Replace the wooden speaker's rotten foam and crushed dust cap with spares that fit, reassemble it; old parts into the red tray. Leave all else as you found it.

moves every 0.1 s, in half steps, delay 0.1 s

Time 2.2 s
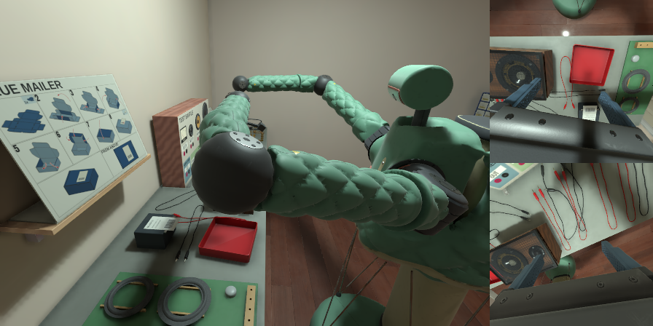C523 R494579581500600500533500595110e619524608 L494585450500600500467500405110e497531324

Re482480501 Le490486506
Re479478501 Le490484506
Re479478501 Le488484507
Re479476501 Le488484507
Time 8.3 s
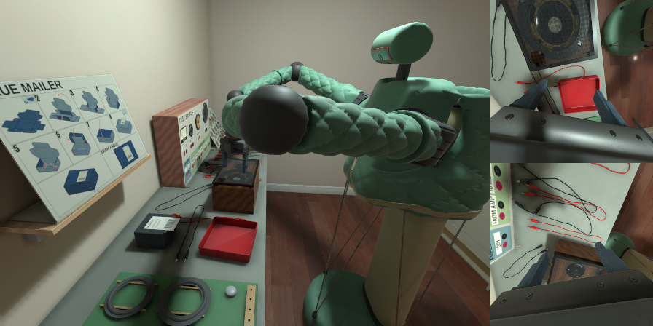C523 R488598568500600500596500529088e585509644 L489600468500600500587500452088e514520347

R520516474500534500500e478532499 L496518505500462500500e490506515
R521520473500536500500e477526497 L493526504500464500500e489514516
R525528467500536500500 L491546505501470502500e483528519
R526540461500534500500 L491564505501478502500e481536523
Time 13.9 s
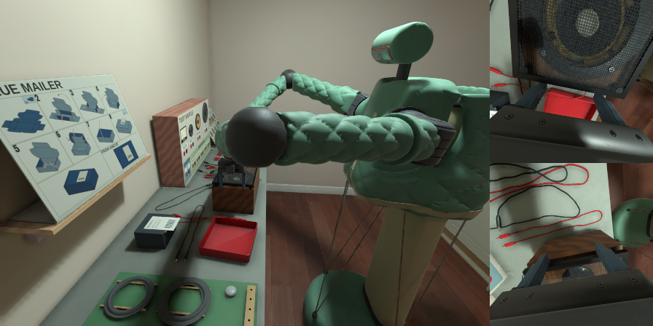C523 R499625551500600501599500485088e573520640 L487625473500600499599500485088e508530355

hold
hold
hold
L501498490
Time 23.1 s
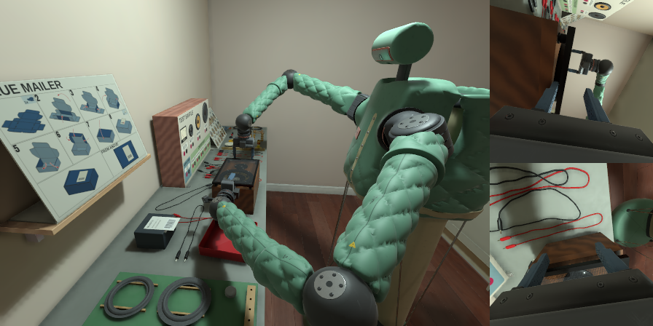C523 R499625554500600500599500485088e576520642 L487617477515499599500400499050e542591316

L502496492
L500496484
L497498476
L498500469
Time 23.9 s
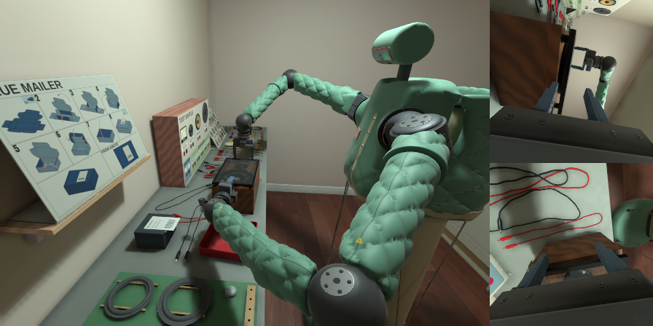C523 R499625554500600500599500485088e576520642 L487618471525510596513401507050e540582314

L509510504464542549500
L510510501462546553500
L507510491460546554500
L502510480461546551500
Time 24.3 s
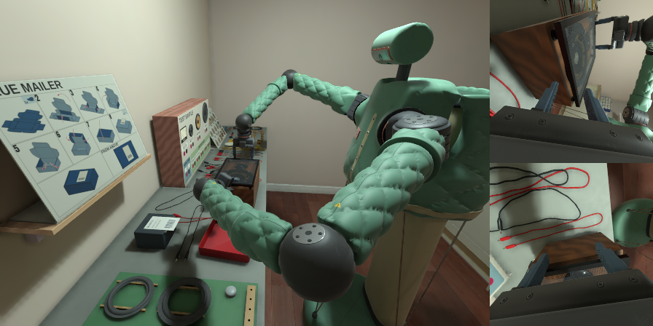C523 R499625554500600500599500485088e576520642 L489621471542544580549415521050e531570320

L499508475461544551511e453424546
L499508479461544551500e455426550
L498506485462546553522e453430558
L497506495462546553500e454432564
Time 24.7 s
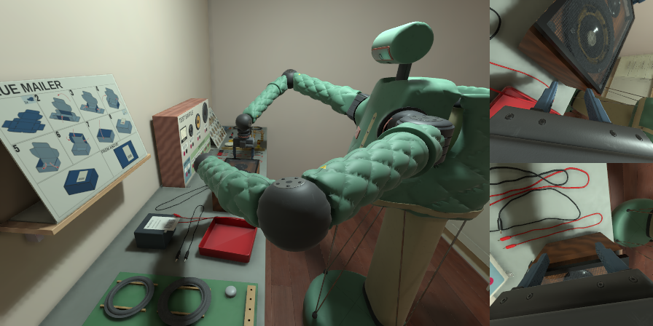C523 R499625554500600500599500485088e575520642 L488624466537582543586453517072e520549331

L497506502460546554511
L495500508459546552500
L496498509466540545505
L498498508475530536500
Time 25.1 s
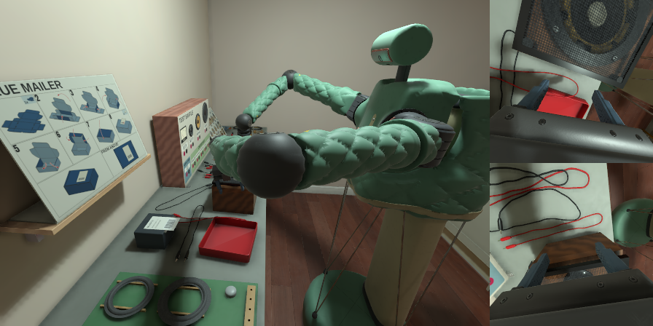C523 R499625554500600500599500485088e576521642 L486625467510599509599490493088e512534345

L500498507484520524500
L501498509492508510500
L503500510
L505498513
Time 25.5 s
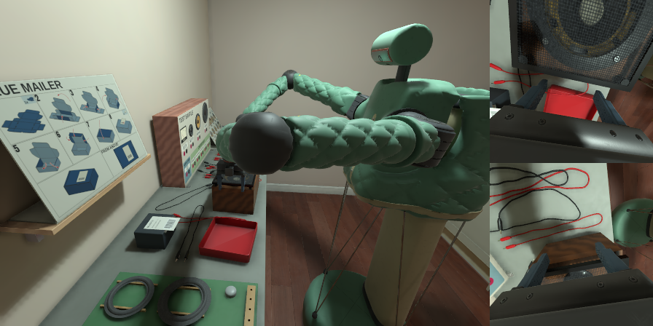C523 R499625554500600500599500485088e576521642 L486625469500600500599500485088e510531350

L504498511
hold
hold
hold
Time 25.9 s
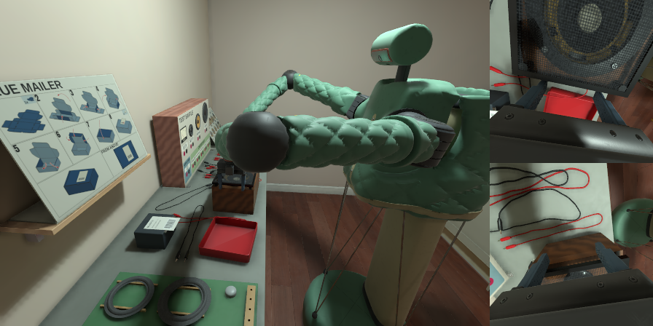C523 R499625554500600500599500485088e576521642 L486625471500600500599500485088e508531353

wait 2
R502496496 L502498496
L501496495
R502496496
hold
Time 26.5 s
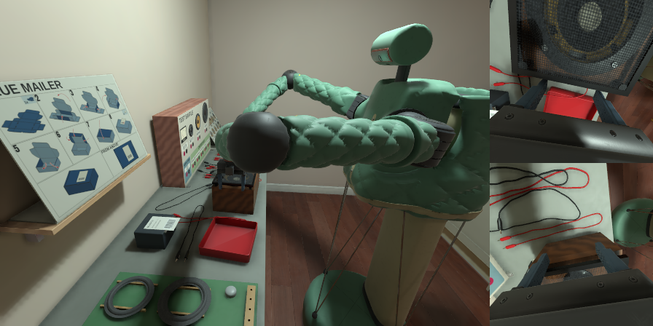C523 R499625554500600500599500485088e576521642 L486625471500600500599500485088e509531352

L503498498
hold
R501496495 L503498501
R500496488 L502496508
R499496482 L504496514e489498521
R499496482 L504498514
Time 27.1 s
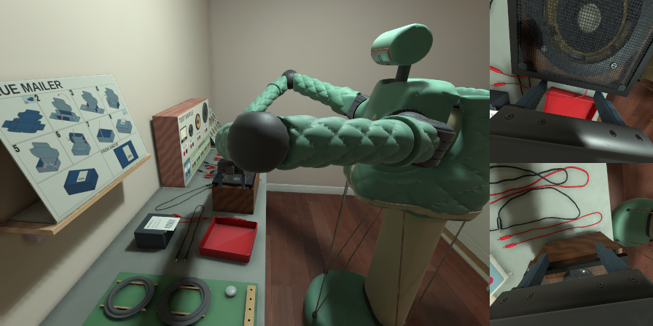C523 R499625552500600500599500485088e574520641 L486625472500600500599500485088e508530354

R500496484 L505498513
R499496482 L505498516
R499494479 L506496518
R499490479 L506492518
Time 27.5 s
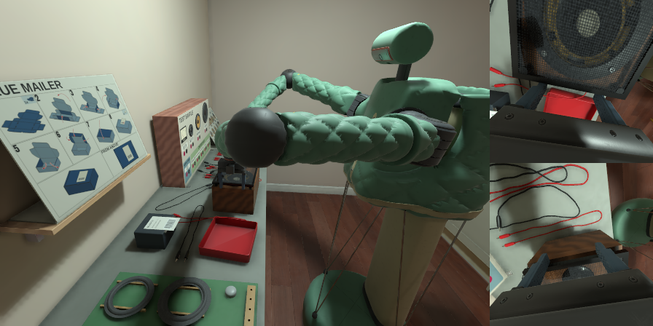C523 R499625551500600502599500485088e573520640 L487625473500600499599500485088e507529355

R499486479 L506488518
R499482479 L506482518
R499484479 L506484518
hold
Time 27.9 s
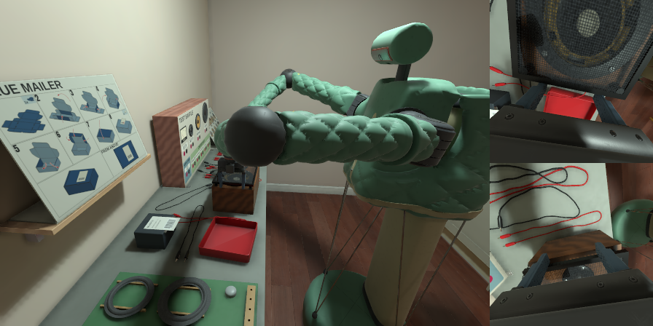C523 R498623551500600502599500485088e573519640 L487624473500600498599499485088e507529355

hold
R500480481 L506482515
R502468487 L507468519
R505464509e514494508 L510462541
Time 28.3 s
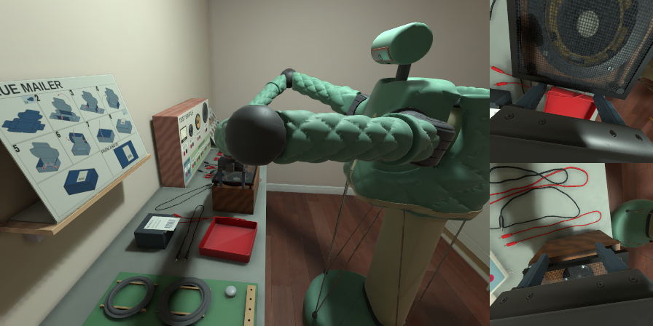C523 R498621552500600502599500485088e575518641 L486621473500600498599500485088e508527355

R510464536e533498520 L515464565
R513474562e550514533 L517474592
R516488581e561548545 L520486612
R516494590e566552545 L520494621
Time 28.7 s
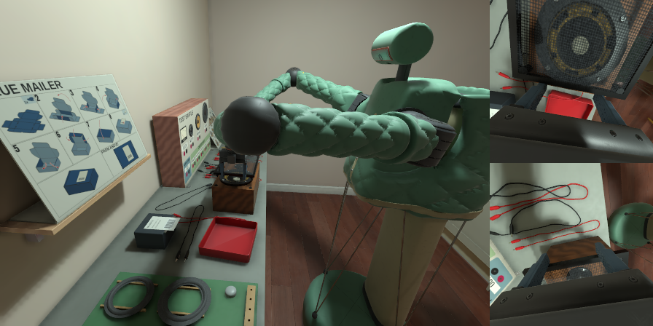C523 R500616564500600502599500485088e588521649 L489616486500600498599500485088e503525369

R516494590 L521494622
R516492586 L520492616e474510609
R517492583 L521490613e478510613
R518492585 L522490615e482514615
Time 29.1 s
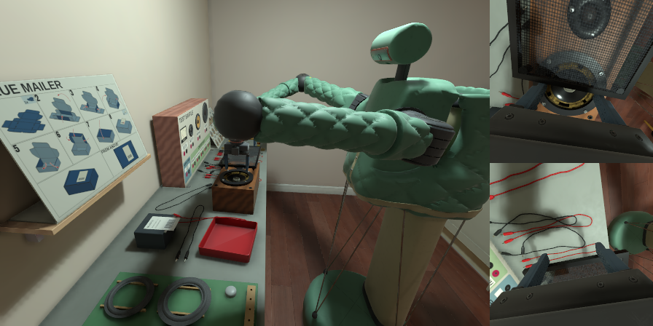C523 R504616587500600501599501485088e606528658 L492616509500600498599499485088e498525391

R519492587 L523492617e486518610
R516492590 L522492619e490522613
R516494586 L521492618e496520614
R517494588e543536514 L521492618e501520616
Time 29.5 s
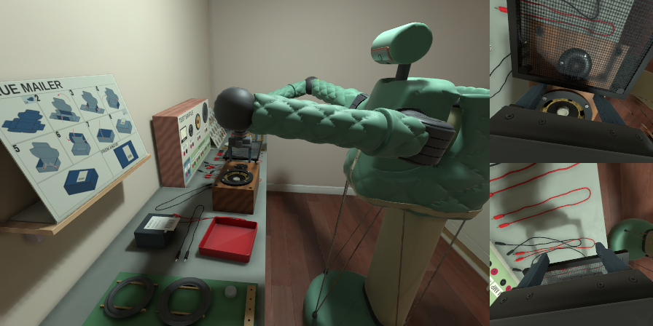C523 R507615610499600501599501485088e621533662 L495615531500600498599499485088e496526413

R517494588 L523492617e505524614
R517494588 L524492618e509524618
R516494586 L522494615e514522615
R517506583 L521506613
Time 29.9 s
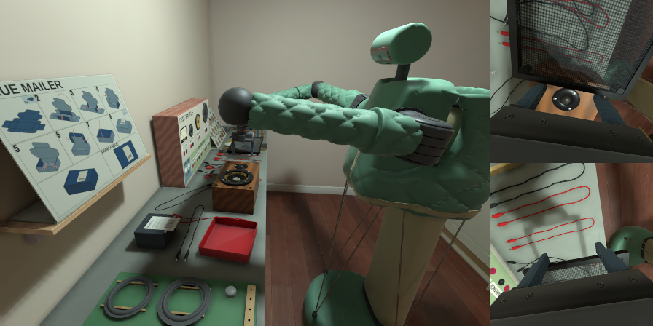C523 R511615633499600501599501485088e633539665 L499615554501600498599499485088e498528435

R515524572 L520524604
R510554548 L516554579
R506582518 L511580547
R502596496 L508596525
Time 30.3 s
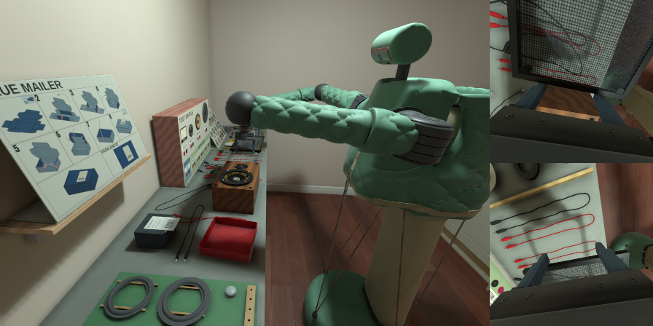C523 R513625649499600501599501485088e636543665 L501625571501600498599499485088e500538449

R499594487e450502495 L506596518
R500590484e450504495 L508588514
R501582483 L510582513
R501560483 L508560514
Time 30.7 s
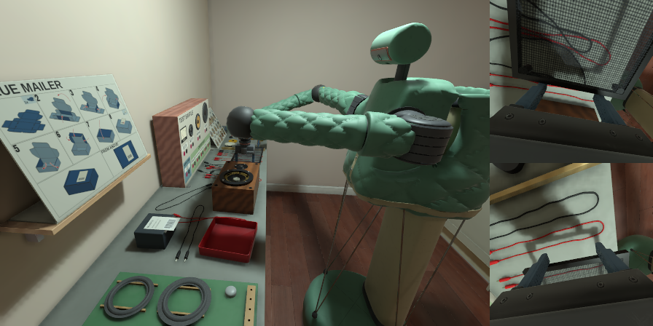C523 R513644651499600502599501485088e632544665 L501644572501600498599499485088e501547452

R501538483e463516496 L506536515
R500522481e470514497 L507520512
R500510481e470510497 L507510512
R499502482
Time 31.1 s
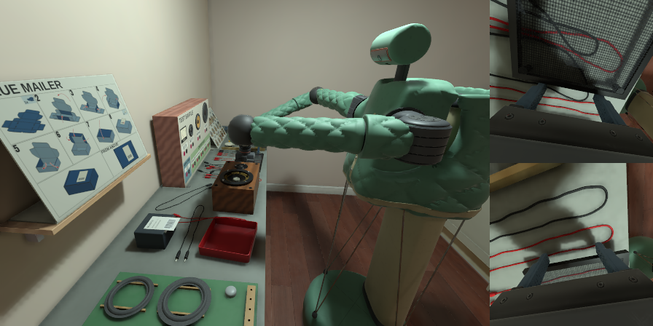C523 R514655651499600502599501485088e630547665 L502655572501600498599499485088e501554454

hold
hold
hold
R501494490 L505494504
R502492499 L504492495
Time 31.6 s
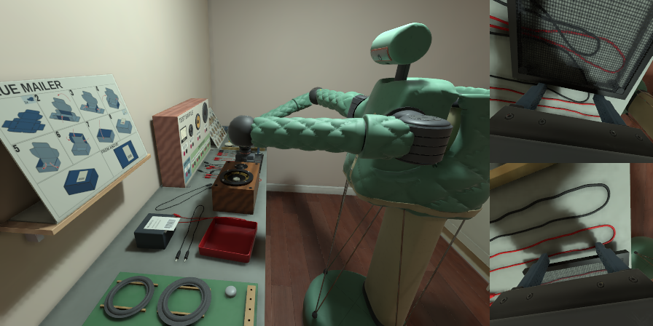C523 R513656651499600502599501485088e629548665 L501656572501600498599499485088e501554454

R503478505 L501478490
R505460509 L499458487
R506432506 L500428488
R504408502 L500404493
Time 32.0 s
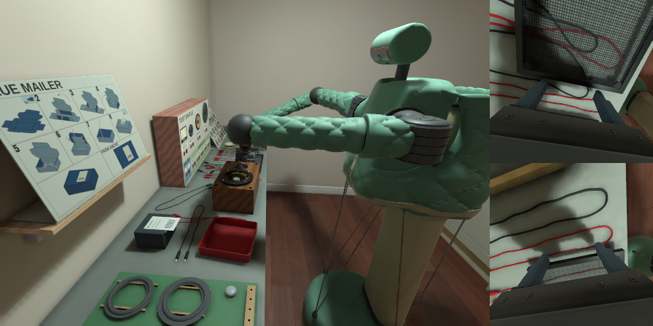C523 R514650652499600501599501485088e633547665 L501650570500600500599500485088e500549450

R502392499 L502392492e501444497
R502390496 L501390486
R501392483498498501500e502482499 L498394469500504500500
R499398468498494504468 L495406449500508500474
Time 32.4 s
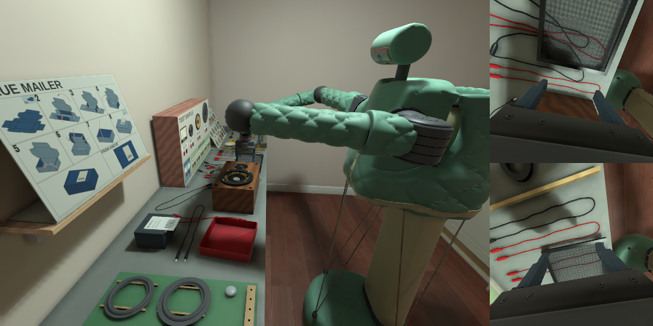C523 R514631652499600500599501485088e637546665 L501630569500600500599500485088e500538446

R498414445497488506500 L494434422500514500500
R499432424495484508500 L495460401500520500500
R498448410494480510500 L494480392500522500500
R498458403494478513500 L494492387499522498500
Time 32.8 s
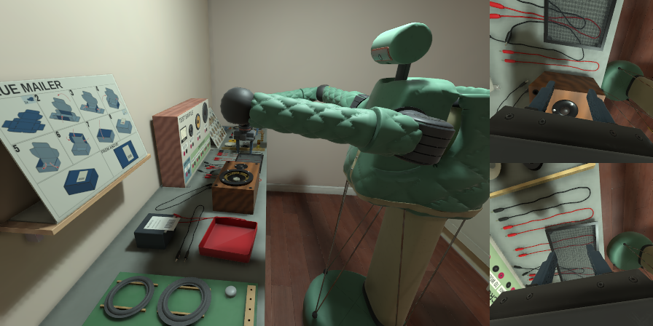C523 R513612641495600498600505493056e640543665 L500615553499600501597501475062e497528429

R500466405494480513500 L495500389499522498500
R500470405493480511500e480488498 L493500390500522500500
R499472401493478511500e476486498 L492498388500522500500e503500407
R498470403494478513500e476488498 L493496390499522498500
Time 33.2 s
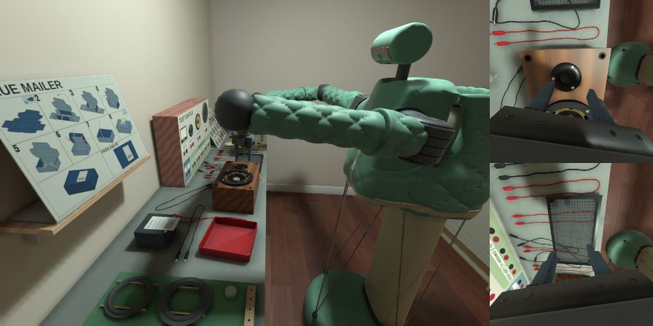C523 R513605620486599492599514509056e640542665 L498615529500600501591501459062e496527405

R500472402494478513500e470490497 L494498387498524501500
R500472402493480511500e468490498 L495500386498524501500
R498472403491480512500e465486495 L495498389499522498500
R499470401492478514500 L492498388499522498500
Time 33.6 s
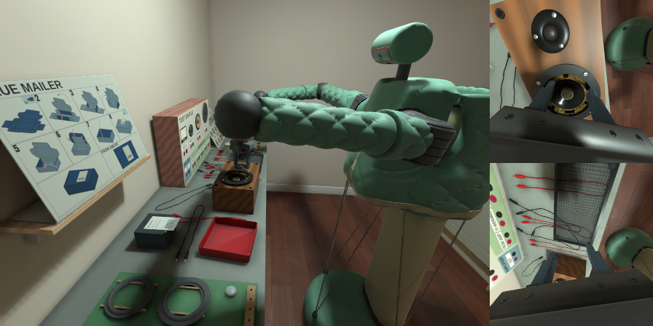C523 R512599599479597485594524523056e636540665 L497615505500600501582501443062e499526382

R500470402494478513500 L494498392500522500500
R500472402493478511500 L493496390500522500500e534504408
R500472402493480511500 L493500390498522501500
R500472402494480513500 L493500390498522501500
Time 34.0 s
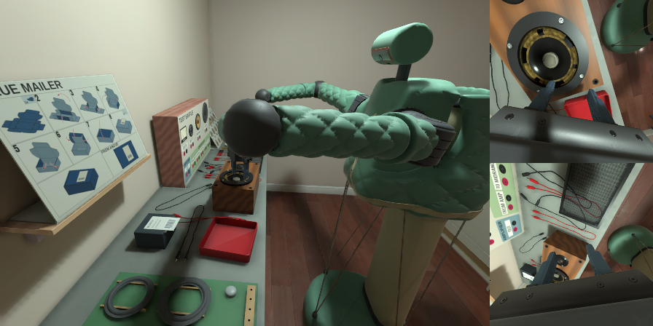C523 R511592575473593474585536539056e627537664 L494615477500600501570501428062e509527353

R501472404494478513500e447480489 L494502392500520500500
R500470402494478513500e441478486 L492506388500520500500
R501470400493478511500e438478486 L492510388499520498500
R500472402493478511500e437480484 L490512389499520498500
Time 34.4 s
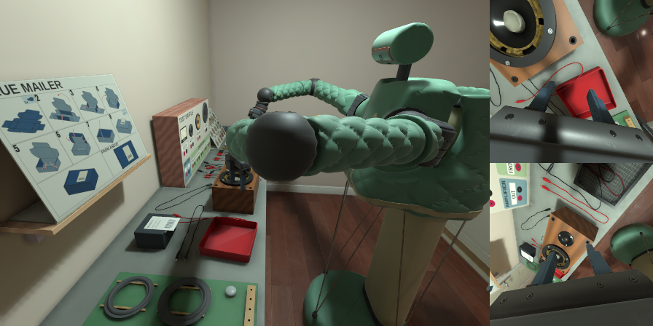C523 R511587554469589466574545550056e616532661 L492616454500600501557501418062e521530331

R500470402492478514500e434480479 L490514389500520500500
R501470404494480513500e434478479 L491516394498518501500
R502470401494480513500 L491518391498518501500
R503470398494478513500 L489520391500518500500e563520437
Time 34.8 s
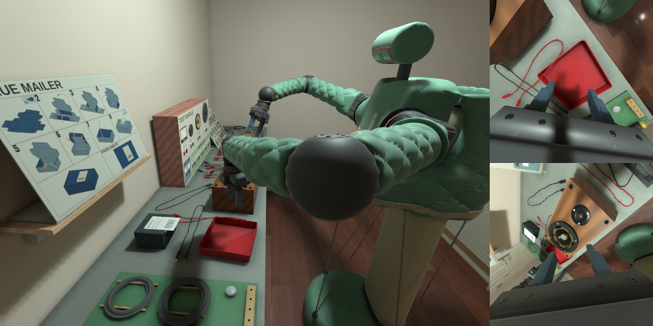C523 R511582535467584458562553557056e607528658 L490619433500600501546500411062e532532317

R502470401493478511500 L490522392500518500500e563518442
R501470404493478511500 L490522392498518501500e564520443
R503472410493480511500 L489520395498518501500e559522454
R503474419493482511500 L489520395500518500500e561520454
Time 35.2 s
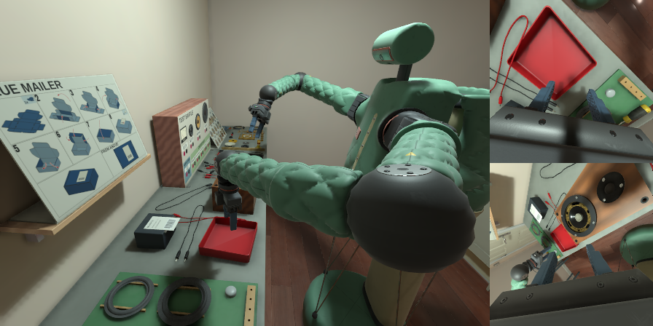C523 R511575511467578447545562564056e588523649 L487625406500600501531501405062e553538299

R503482442494488510500 L490520397500516500500e556518462
R504488463497492506500 L489520395498518501500
R505492485 L491520398498518501500
R502496499 L490522397500518500500
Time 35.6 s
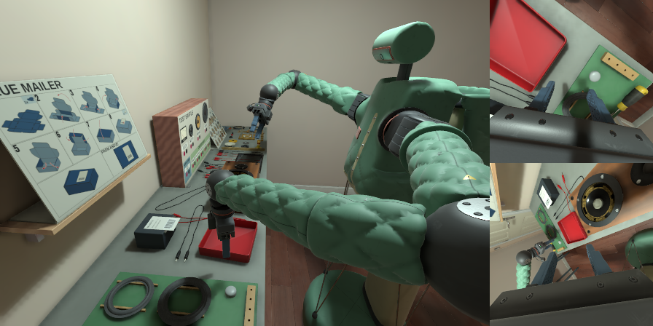C523 R511572499468575442536566566056e581521646 L484630385500600501520501402062e564541292

L489520395500518500500
L488518398498516501500
L489520395498516501500
L490522397498518501500e532506488
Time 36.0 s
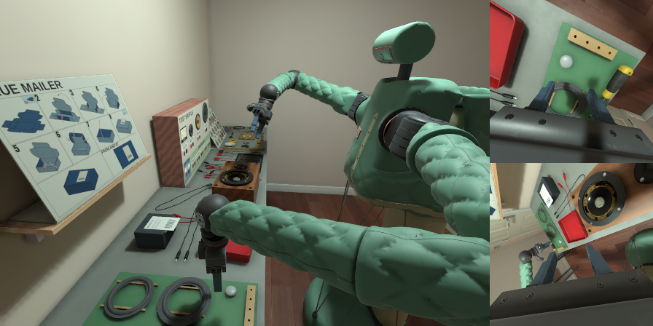C523 R511572499468575442536566566056e581521645 L482635362501600501506501400062e577546285

L491518406498516501500
R504498502 L491514415498514501500
L494510439500510500500
L496504463500508500500
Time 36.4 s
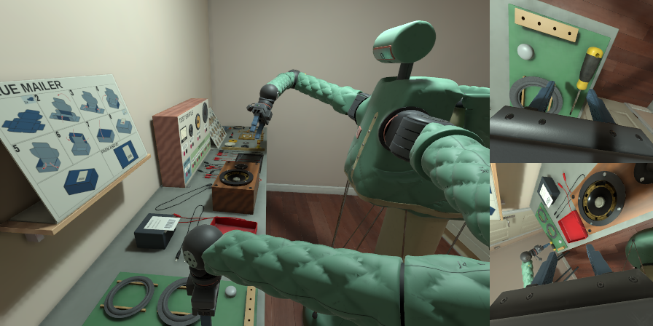C523 R511572499468575442536566566056e581521645 L479641338500600501493501400062e587548282

L500500484
hold
hold
hold
hold
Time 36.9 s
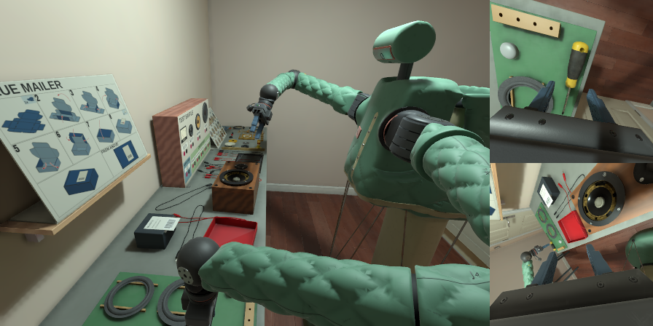C523 R511572499468575442536566566056e581521645 L479641335501600501491501400062e587548282

R504498502 L502496503
R503498505 L503494505
L503494505
hold
hold
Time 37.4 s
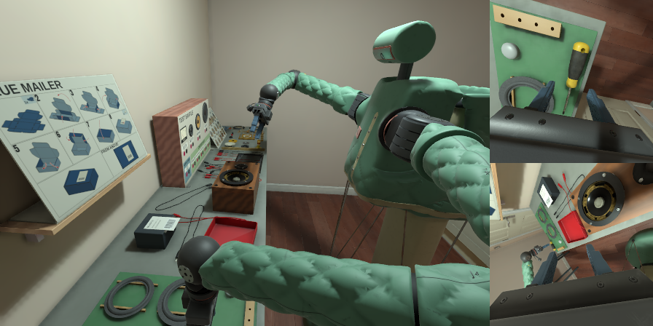C523 R511572499468575442536566566056e581521646 L479641336501600501491501400062e587548282

L503504501500500500490
L503516501
L503532498
L505542497498502501500
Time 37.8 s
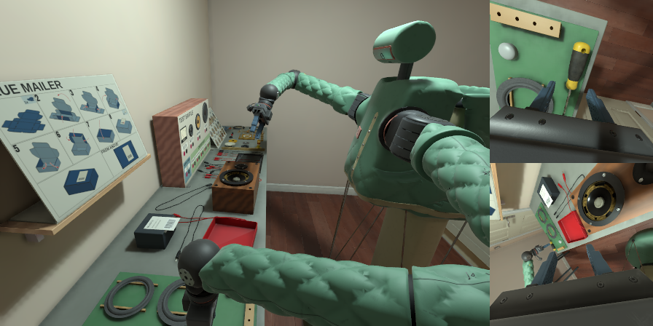C523 R511572499468575442536566566056e581521646 L479645335501600501491501400052e586549282

L503544498
L503540501
L504530502
L503516501e478498506
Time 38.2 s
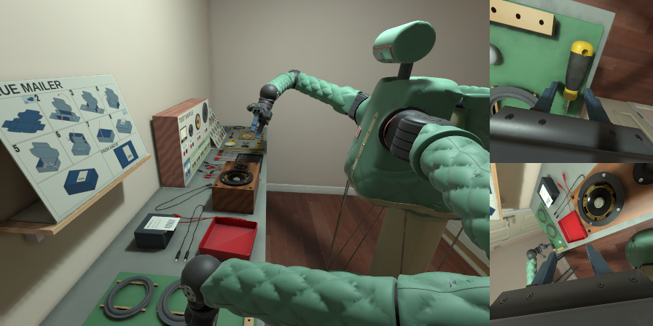C523 R511572499468575442536566566056e581521646 L479655335500600500490500401052e584550283

L503508501e480496505
L501498502e485500506
Le486498504
L503496501500500500460
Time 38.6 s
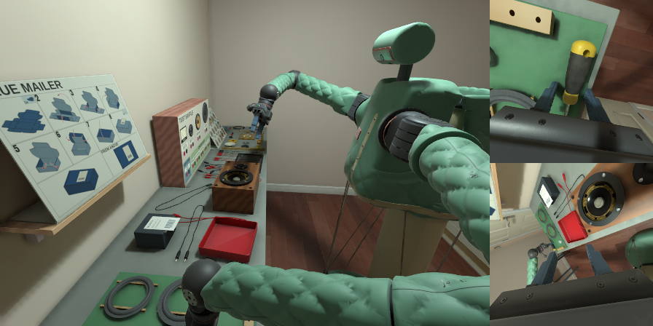C523 R511572499468575442536566566056e582522646 L479656335500600500490500401052e583550283

R504498502 L501496502500500500460
L501496502500500500460
L503496501500500500468
L503496501
